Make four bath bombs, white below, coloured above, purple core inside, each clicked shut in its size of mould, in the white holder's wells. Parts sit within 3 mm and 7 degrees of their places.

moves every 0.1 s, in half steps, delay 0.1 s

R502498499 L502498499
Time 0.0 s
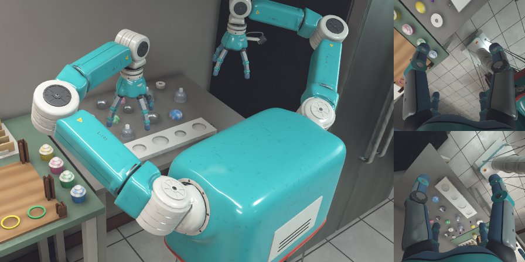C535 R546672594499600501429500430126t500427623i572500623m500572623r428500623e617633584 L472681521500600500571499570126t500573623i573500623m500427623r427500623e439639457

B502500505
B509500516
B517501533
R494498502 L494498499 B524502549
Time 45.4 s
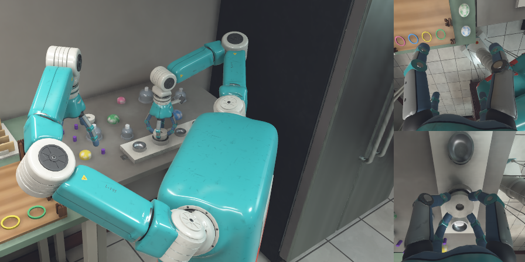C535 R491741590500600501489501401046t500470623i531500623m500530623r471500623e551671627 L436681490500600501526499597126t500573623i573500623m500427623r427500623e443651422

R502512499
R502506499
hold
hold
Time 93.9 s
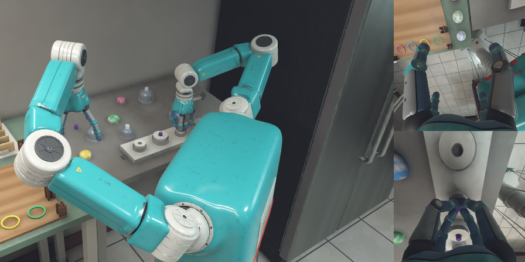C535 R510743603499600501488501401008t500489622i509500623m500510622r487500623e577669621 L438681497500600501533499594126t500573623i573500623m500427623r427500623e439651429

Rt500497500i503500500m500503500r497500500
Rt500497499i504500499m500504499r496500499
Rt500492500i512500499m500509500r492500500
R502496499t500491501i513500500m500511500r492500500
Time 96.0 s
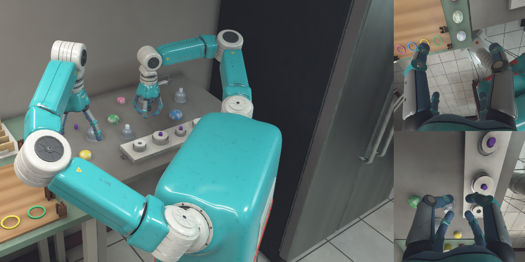C535 R475726599500600500487500401034t500476623i524500623m500524623r476500623e543669625 L438681497500600501533499594126t500573623i573500623m500427623r427500623e439651429

R399488486
R399494486
R397500487e406508459
R397504487e408510453
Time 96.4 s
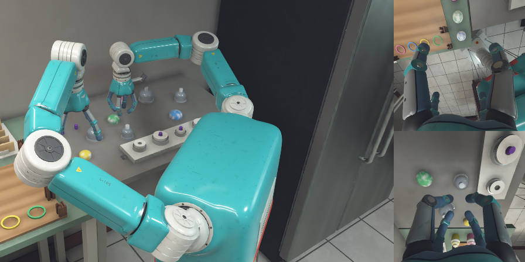C535 R453724596500600500487500401034t500476623i524500623m500524623r476500623e521671620 L438681497500600501533499594126t500573623i573500623m500427623r427500623e439651429

R400510487e412516448
R403522488e412522441
R406534488501500502500
R410544488
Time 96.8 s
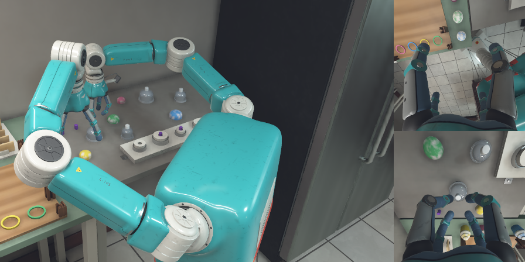C535 R433726593500600500488500401034t500476623i524500623m500524623r476500623e501675608 L437681497500600501533499594126t500573623i573500623m500427623r427500623e439651429

R426554489
R445558493
R466550499
R483534499501500502500
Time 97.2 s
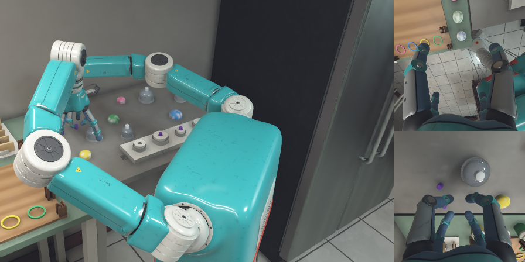C535 R414739591500600500488500401034t500476623i524500623m500524623r476500623e486684594 L437681497500600501533499594126t500573623i573500623m500427623r427500623e439651429

R493518500
hold
R500498500
hold
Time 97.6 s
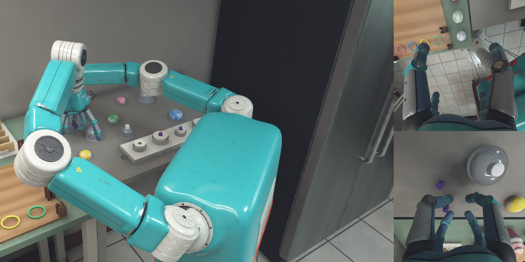C535 R411744591500600500488500401034t500476623i524500623m500524623r476500623e483687590 L437681497500600501533499594126t500573623i573500623m500427623r427500623e439651429

hold
B504500500
B515500500
B525500500
B525500500
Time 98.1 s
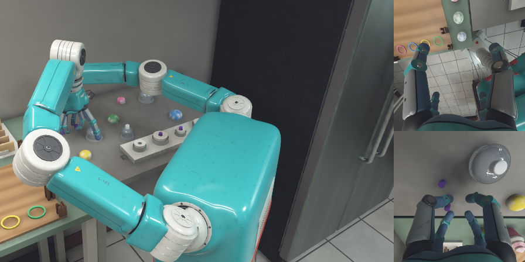C535 R409744591499600501488500401034t500476623i524500623m500524623r476500623e481687591 L436680498500600501533499594126t500573623i573500623m500427623r427500623e436651430

B514500500
hold
hold
hold
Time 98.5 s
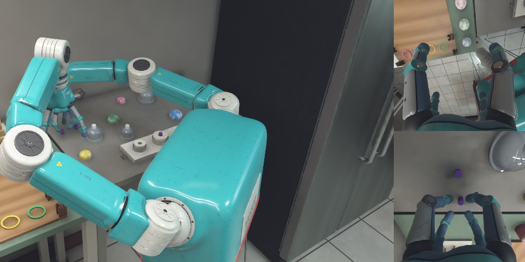C535 R402744594500600500488500401034t500476623i524500623m500524623r476500623e475687593 L428681500501600500533499594126t500573623i573500623m500427623r427500623e430651432

R496504501
hold
hold
hold
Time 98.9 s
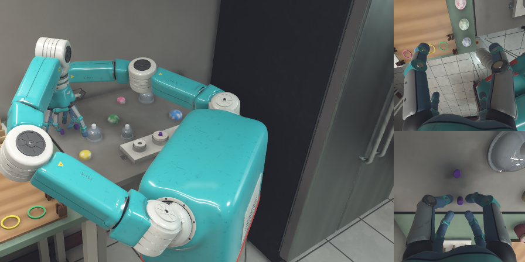C535 R402744594500600500488500401034t500476623i524500623m500524623r476500623e475687593 L428681501501600501533499594126t500573623i573500623m500427623r427500623e430651432

hold
hold
R502506499t500502500i498500500m500498500r502500500
R502516499t500505500i495500500m500495500r504500500
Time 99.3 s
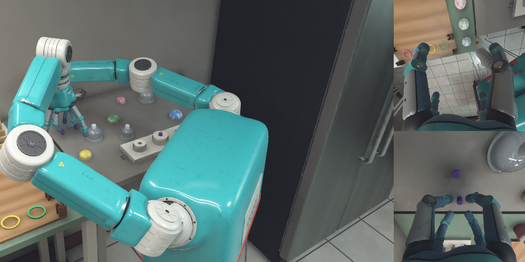C535 R402744594500600500488500401034t500476623i524500623m500524623r476500623e475687593 L428681501500600501533499594126t500573623i573500623m500427623r427500623e430651432

R500520500
R502516499t500505500i495500500m500495500r504500500
R502508499t500505500i495500500m500495500r504500500
R502500499i495500500m500495500r504500500
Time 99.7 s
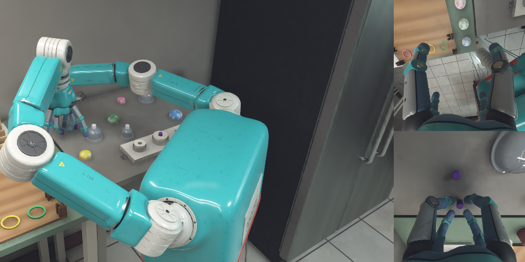C535 R402748594500600500488500401025t500481623i520500623m500520623r479500623e474690593 L428681500500600501533499594126t500573623i573500623m500427623r427500623e430651432

Rt500505500i495500500m500495500r504500500
Rt500505500i495500500m500495500r504500500
Rt500505500i495500500m500495500r504500500
Rt500505500i494500500m500494500r505500500
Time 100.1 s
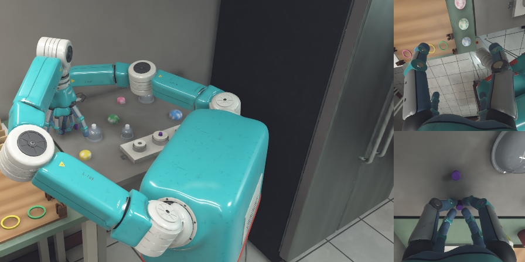C535 R402749594500600500488500401014t500487623i515500623m500514623r484500623e474690593 L428681500500600501533499594126t500573623i573500623m500427623r427500623e430651432

Rt500501500i494500500m500496500r505500500
R502494499t500499499i494500499m500499499r505500500
R503486501t500502499i497500498m500495498r502500499
R504474499t500507497i492500495m500490495r506500496
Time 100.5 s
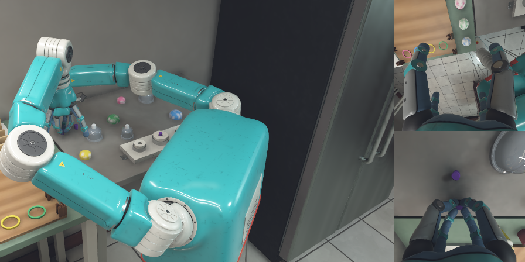C535 R402748594500600500488500401011t500488624i511500625m500512625r487500624e474690593 L428681500500600501533499594126t500573623i573500623m500427623r427500623e430651432

R523456494t500510496i487500492m500485493r512500493
R545444489t500511495i485500491m500484491r514500492
R571442484t500510495i486500492
R591450478
